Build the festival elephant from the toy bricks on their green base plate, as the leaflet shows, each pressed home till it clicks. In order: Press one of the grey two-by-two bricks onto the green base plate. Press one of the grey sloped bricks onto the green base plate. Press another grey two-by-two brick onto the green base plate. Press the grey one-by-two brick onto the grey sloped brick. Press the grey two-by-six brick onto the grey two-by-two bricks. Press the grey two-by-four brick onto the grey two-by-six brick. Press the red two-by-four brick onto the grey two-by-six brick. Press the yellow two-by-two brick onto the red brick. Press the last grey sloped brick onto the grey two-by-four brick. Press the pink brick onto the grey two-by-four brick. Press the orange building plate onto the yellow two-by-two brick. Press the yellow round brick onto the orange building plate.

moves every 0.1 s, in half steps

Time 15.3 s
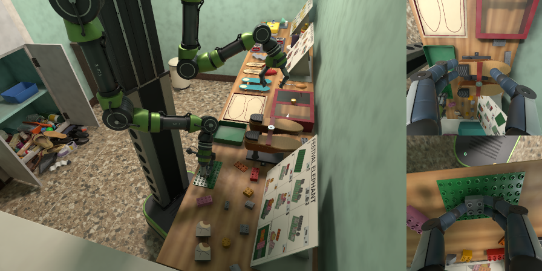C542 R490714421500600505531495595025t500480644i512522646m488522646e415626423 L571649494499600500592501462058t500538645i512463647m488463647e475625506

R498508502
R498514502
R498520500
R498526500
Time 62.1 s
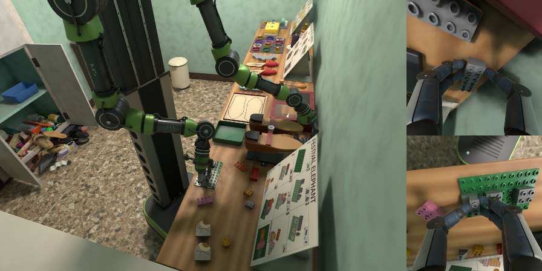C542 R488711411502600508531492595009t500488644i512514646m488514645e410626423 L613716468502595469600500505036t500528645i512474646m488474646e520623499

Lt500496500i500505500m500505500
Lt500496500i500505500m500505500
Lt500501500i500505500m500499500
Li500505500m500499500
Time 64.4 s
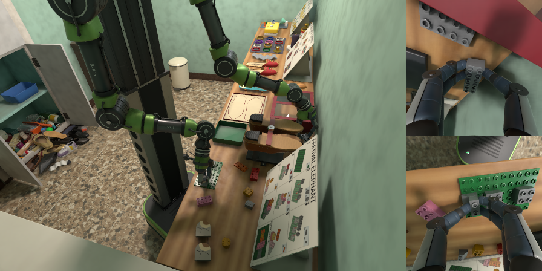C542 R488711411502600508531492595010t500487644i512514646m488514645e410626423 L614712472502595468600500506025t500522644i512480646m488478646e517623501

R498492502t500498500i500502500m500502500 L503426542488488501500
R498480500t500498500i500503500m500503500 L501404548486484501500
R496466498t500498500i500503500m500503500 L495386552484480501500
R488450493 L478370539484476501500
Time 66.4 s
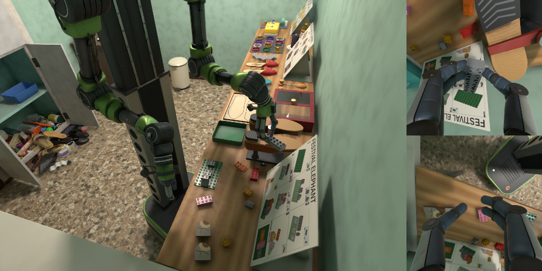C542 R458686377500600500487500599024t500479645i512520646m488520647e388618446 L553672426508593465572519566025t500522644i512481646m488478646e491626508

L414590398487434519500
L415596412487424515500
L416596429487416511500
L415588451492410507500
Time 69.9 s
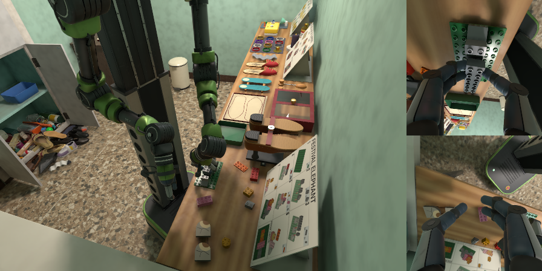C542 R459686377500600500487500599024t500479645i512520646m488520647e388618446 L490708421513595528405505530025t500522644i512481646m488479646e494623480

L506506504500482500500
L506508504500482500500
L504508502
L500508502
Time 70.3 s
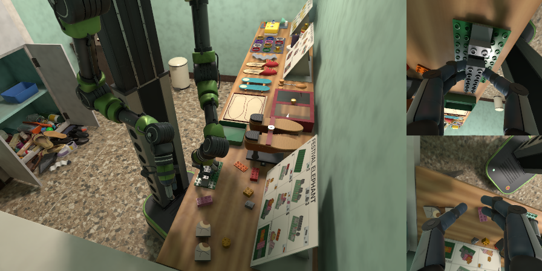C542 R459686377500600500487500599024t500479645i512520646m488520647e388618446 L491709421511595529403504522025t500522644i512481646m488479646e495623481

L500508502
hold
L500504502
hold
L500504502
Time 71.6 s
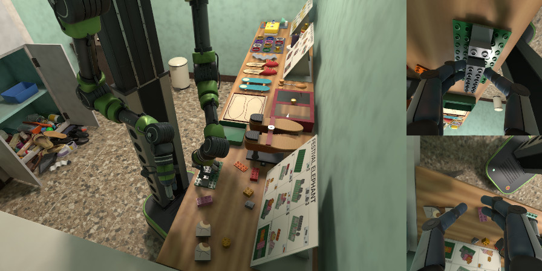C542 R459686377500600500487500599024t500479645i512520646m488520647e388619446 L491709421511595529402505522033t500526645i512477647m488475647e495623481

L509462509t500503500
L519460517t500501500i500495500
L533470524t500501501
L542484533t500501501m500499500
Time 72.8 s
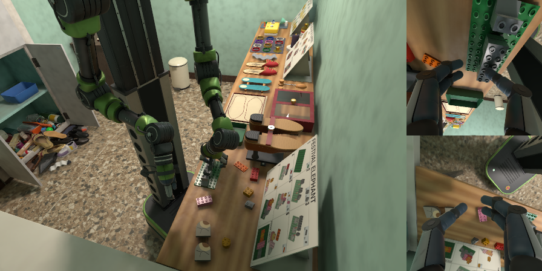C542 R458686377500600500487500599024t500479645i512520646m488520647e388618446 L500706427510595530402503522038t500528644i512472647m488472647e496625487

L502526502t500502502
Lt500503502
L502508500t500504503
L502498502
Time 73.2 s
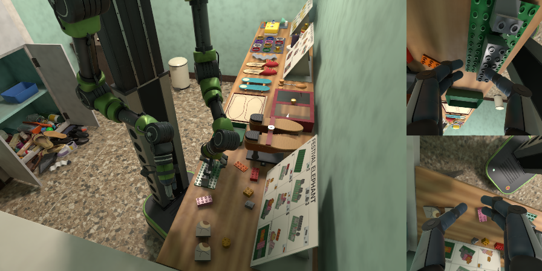C542 R458686378500600500487500599024t500479645i512520646m488520647e388618446 L500706427509595530402502522038t500527644i512472647m488472647e496625486

L502494502t500505503
L502494502
hold
Lt500503501
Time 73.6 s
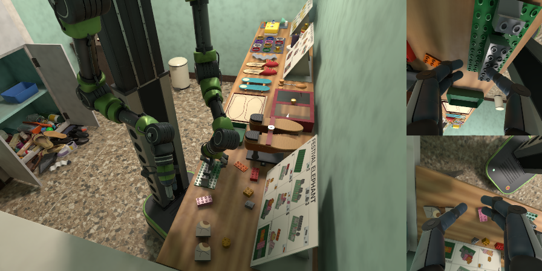C542 R459686377500600500487500599024t500479645i512520646m488520647e388619446 L500706427510595529402504522041t500530647i512472647m488472647e496625488

hold
Lt500501500
hold
Lt500500499
L500488502500498500500t500506499i500493500m500492500
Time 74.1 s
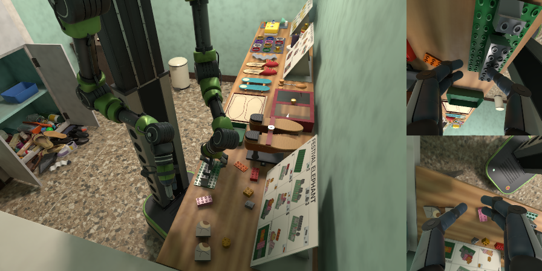C542 R459686377500600500487500599024t500479645i512520646m488520647e388618446 L500706427511595529402505522043t500532647i512472647m488472647e496625488

L502470502498496500500t500514499i500484500m500484500
L511446509496486498500t500521499i500477500m500476500
L523424515490472495500i500481500
L540410529489454491500
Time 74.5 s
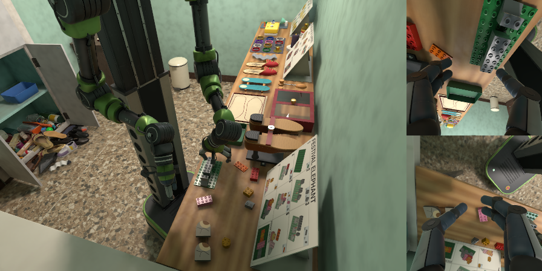C542 R459686377500600500487500599024t500479645i512520646m488520647e388618446 L502699428510595528401506515081t500550646i512452647m488452647e496626492

L554398539485436489500t500504500
L569396552485424487500
L580400561485416487500
L594408568487412487500
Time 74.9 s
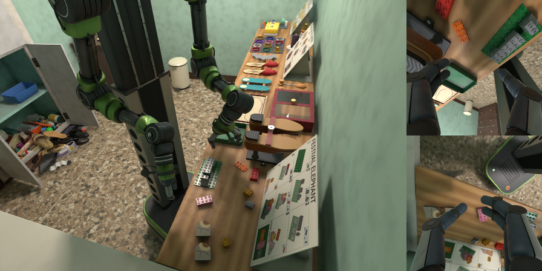C542 R459686377500600500487500599024t500479645i512520646m488520647e388618446 L514680436505597522405512470089t500554646i512448647m488448647e492627506

L606418573487410489500
L615430577488410493500
L623444580488410495500
L629458582490410497500
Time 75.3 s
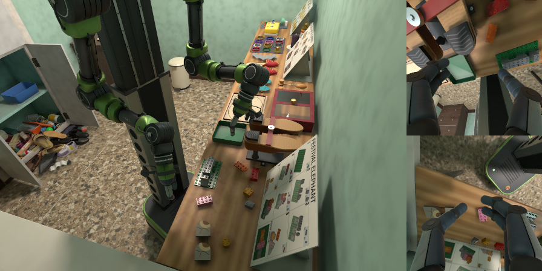C542 R459686377500600500487500599024t500479645i512520646m488520647e388618446 L532669448498599515433510427089t500554646i512448647m488447647e486626513

L633470585490410497500
L633484583490410495500
L629494578492408496500
L624506572494408494500
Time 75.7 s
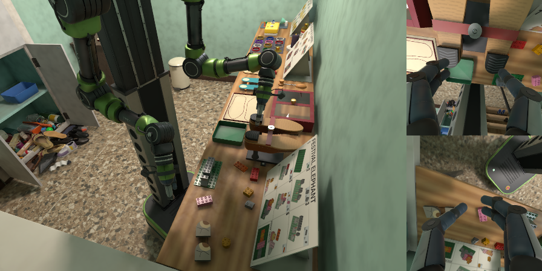C542 R459686377500600500487500599024t500479645i512520646m488520647e388618446 L553667461493599507478506403089t500554646i512448647m488447647e484626509

L618514568496408494500
L612522563498408494500
L606530559500408494500
L603534555500408494500
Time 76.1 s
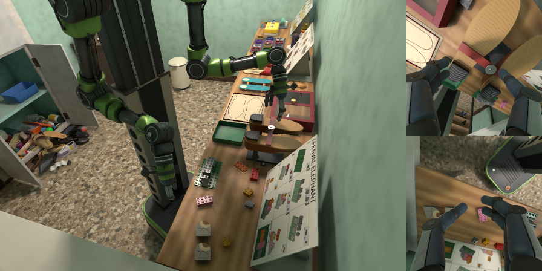C542 R459686377500600500487500599024t500479645i512520646m488520647e388618446 L572670470492600502529505404089t500554646i512448647m488447647e487626506

L599538552503408492500
L597542552503408492500
L597544552505408490500
L597556552505412488500
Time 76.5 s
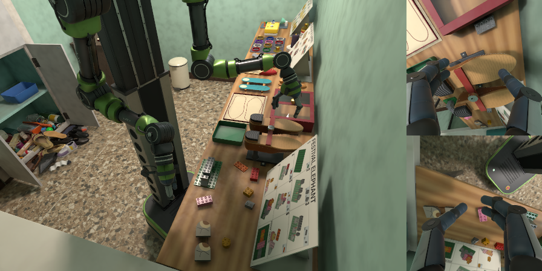C542 R459686377500600500487500599024t500479645i512520646m488520647e388618446 L586676478494600500568504427089t500554646i512448647m488447647e492627505

L593574550507416488500
L581590545507428488500
L562602534505446488500
L541602523505466490500
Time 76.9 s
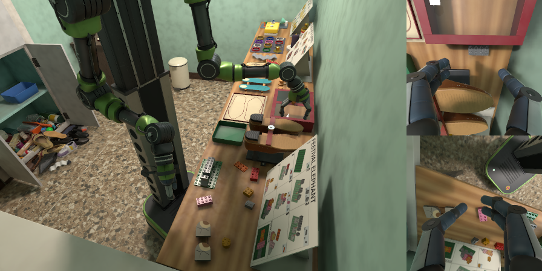C542 R459686377500600500487500599024t500479645i512520646m488520647e388618446 L601692485499600502593502464089t500554646i512448647m488447647e499626504

L523596513502480494500
L512584507502490496500
L506572504
L500558502
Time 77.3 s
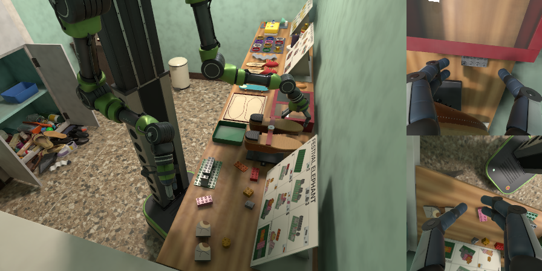C542 R459686377500600500487500599024t500479645i512520646m488520647e388618446 L603705486500600503595501470089t500554646i512448647m488447647e504626503

L500540502
L498524502
L498512502
L498506500
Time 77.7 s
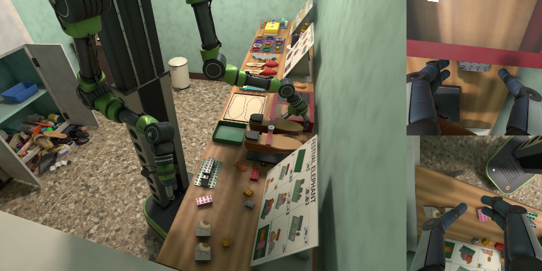C542 R459686377500600500487500599024t500479645i512520646m488520647e388618446 L603710487501600503595500470089t500554646i512448647m488447647e505626503

hold
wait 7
L496498500
hold
hold
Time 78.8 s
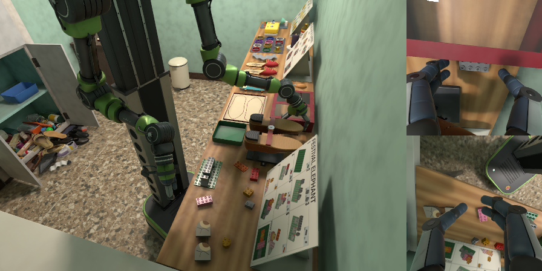C542 R459686377500600500487500599024t500479645i512520646m488520647e388618446 L603710486501600503595500470089t500554646i512448647m488447647e505626503

hold
L498514502t500496500i500503500m500504500
L498528502i500504500m500505500
L498534502t500496500
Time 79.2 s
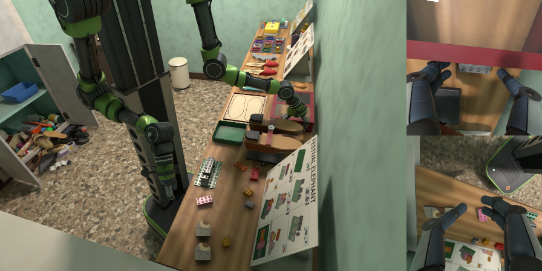C542 R459686377500600500487500599024t500479645i512520646m488520647e388618446 L603713486501600503595500470083t500551646i512450647m488451647e506626503

L500530502t500496500i500504500m500505500
L500520502t500495500i500504500m500505500
Li500504500m500505500
Lt500495500i500505500m500505500
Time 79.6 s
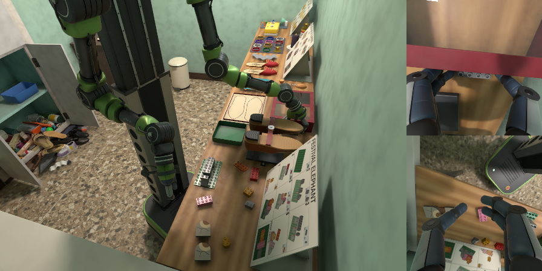C542 R459686377500600500487500599024t500479645i512520646m488520647e388618446 L603716487501600503595500470074t500546646i512454647m488456647e508625502

Lt500495500i500505500m500505500
Lt500495500i500505500m500505500
Lt500495500i500505500m500505500
L498498500t500495500i500505500m500505500
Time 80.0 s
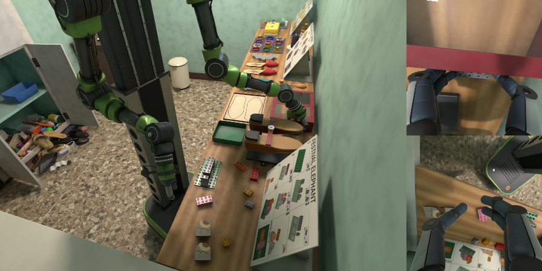C542 R459686377500600500487500599024t500479645i512520646m488520647e388618446 L603716487501600503595500470064t500541646i512459647m488461647e508625502

Lt500495500i500505500m500505500
Lt500500499i500505500m500500499
L498496500t500494499i500504499m500504499
L498482500500502500500t500481496i500513498m500514498
L498468500t500469491i500522495m500523495
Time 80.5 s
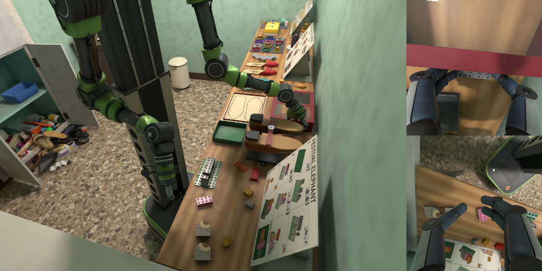C542 R459686377500600500487500599024t500479645i512520646m488520647e388618446 L603716487501600503595500470059t500539645i512462647m488462646e507625502

L498452502t500467489i500525494m500526494
L498444502t500467490i500527494m500528494
L494436500i500528493
L492430497500502500500
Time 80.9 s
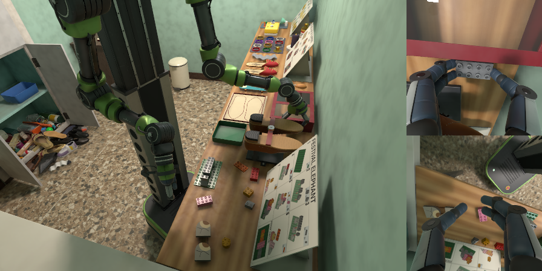C542 R459686377500600500487500599024t500479645i512520646m488520647e388618446 L603707487501600503595500469057t500536644i512462647m488462646e504626503

L486418493500504500500
L481406491500506500500
L469392484500510500500
L455382477500514500500
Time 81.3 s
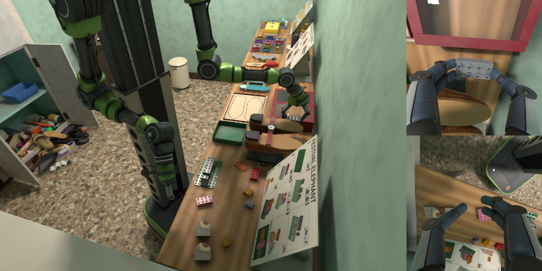C542 R459686377500600500487500599024t500479645i512520646m488520647e388618446 L601695485501600503594500467057t500536644i512462647m488462646e498626504

L438384466500520500500
L424390459500526500500
L409404450500530500500
L399418444500532500500
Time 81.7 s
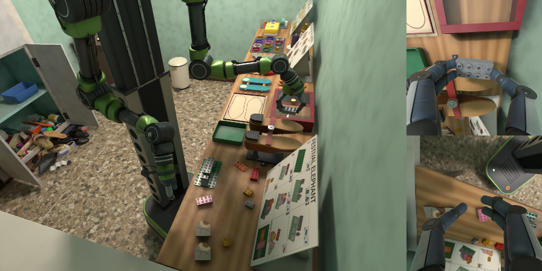C542 R459686377500600500487500599024t500479645i512520646m488520647e388618446 L589675479503600503589499454057t500536644i512462647m488462646e489626506

L390438435500534502500
L384454431500536502500
L380472428500536504500
L378484428500538504500
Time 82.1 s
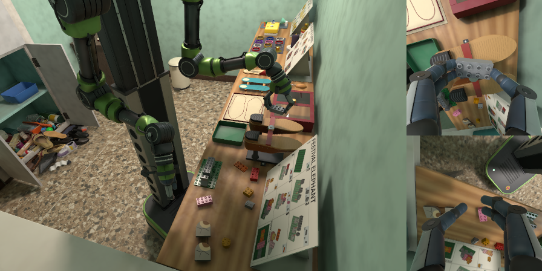C542 R459686377500600500487500599024t500479645i512520646m488520647e388618446 L571666468503600503578500438057t500536644i512462647m488462646e478625511

L378498428500540504500
L376508428502542502500
L376518428500544502500
L376524428500546502500
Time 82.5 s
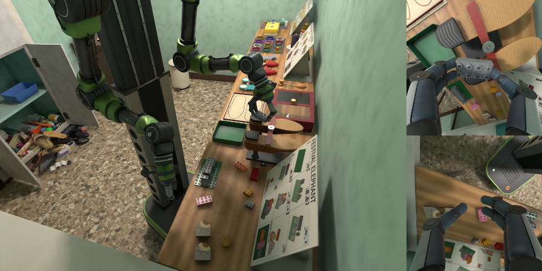C542 R459686377500600500487500599024t500479645i512520646m488520647e388618446 L551666456503600504562501422057t500536644i512462647m488462646e472623521

L380532430500548502500
L382536432500548502500
L386542435498550504500
L388544437498550504500
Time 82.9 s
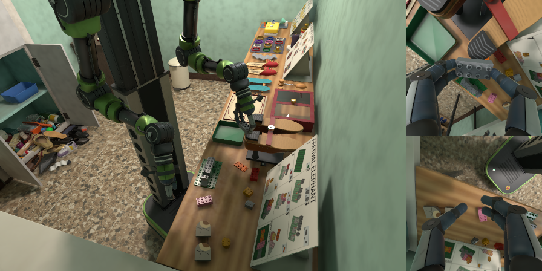C542 R459686377500600500487500599024t500479645i512520646m488520647e388618446 L534670446504600504542502409057t500536644i512462647m488462646e476621531

L392550437498550502500
L392554437498550502500
L394560435500550502500
L394566433500550502500
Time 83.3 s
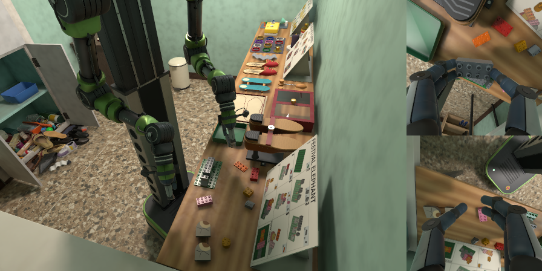C542 R459686377500600500487500599024t500479645i512520646m488520647e388618446 L515679435504600503512502401057t500536644i512462647m488462646e484622533

L396570431500548502500
L398574433500548502500
L408574438500542502500
L417570447500538502500
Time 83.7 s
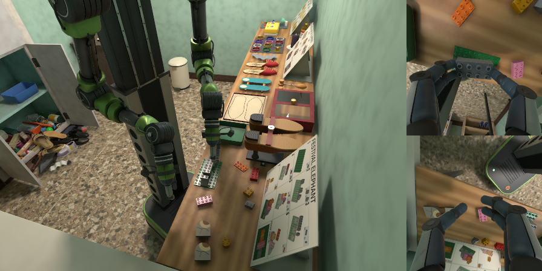C542 R459686377500600500487500599024t500479645i512520646m488520647e388618446 L499691424505600502485503401057t500536644i512462647m488462646e491624525

L432562460498528502500
L448554473498520502500
L469540486
L484528493500506502500
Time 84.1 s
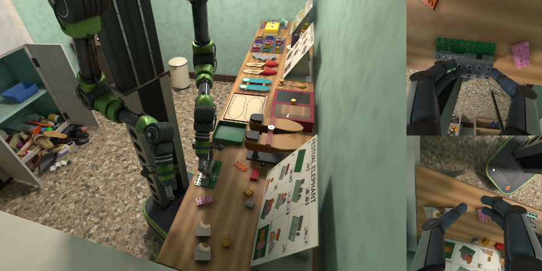C542 R459686377500600500487500599024t500479645i512520646m488520647e388618446 L489700418505600501472503404057t500536644i512462647m488462646e493625519

L494518498
L498510500
hold
hold
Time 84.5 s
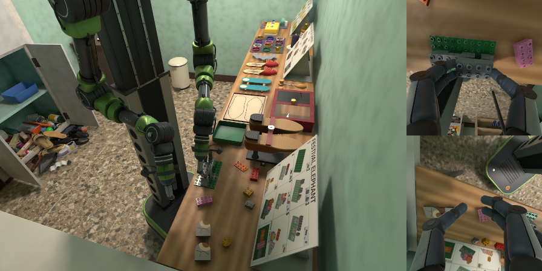C542 R459686377500600500487500599024t500479645i512520646m488520647e388618446 L489702418504600502471503404057t500536644i512462647m488462646e493626517

hold
hold
L500500502
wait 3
L500500500
hold
L502500500
hold
hold
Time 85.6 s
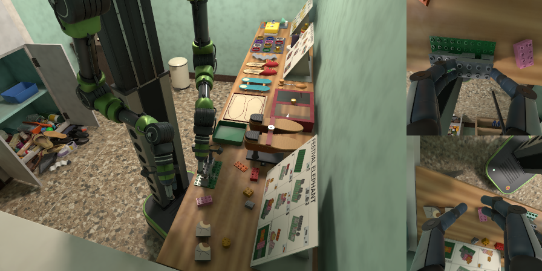C542 R459686377500600500487500599024t500479645i512520646m488520647e388618446 L489703418504600502471503404057t500536644i512462647m488462646e493626517

hold
L498502502498498500500
L496506502498498498500
L496508502
L498508502
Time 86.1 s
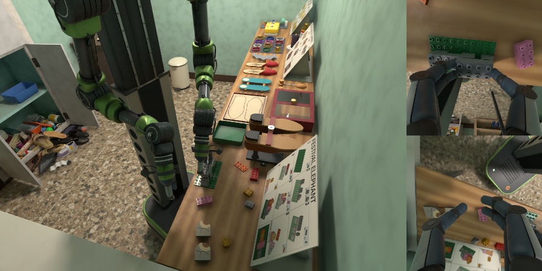C542 R459686377500600500487500599024t500479645i512520646m488520647e388618446 L489703418505600501472502404057t500536644i512462647m488462646e493626518

L500508502
L500510502t500469492m500529493
L500514502
L500520502
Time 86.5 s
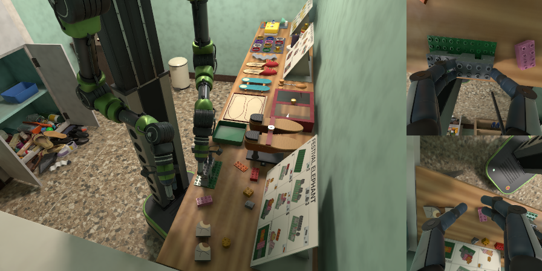C542 R459686377500600500487500599024t500479645i512520646m488520647e388618446 L489705418505600501472502404057t500536644i512462647m488462646e493626517

L500526502
L500532502t500468490i500527494m500528494
L500532502
hold
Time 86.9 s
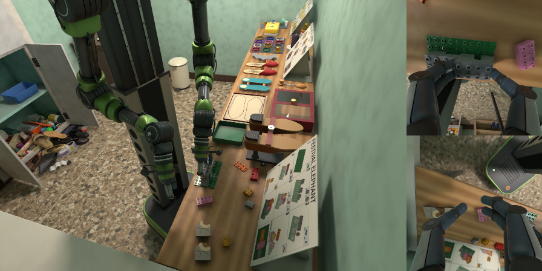C542 R458686378500600500487500599024t500479645i512520646m488520647e388618446 L489705418505600500472502404057t500535644i512462646m488462646e493626517

L500518504
L500508506
L500504506
L500504504
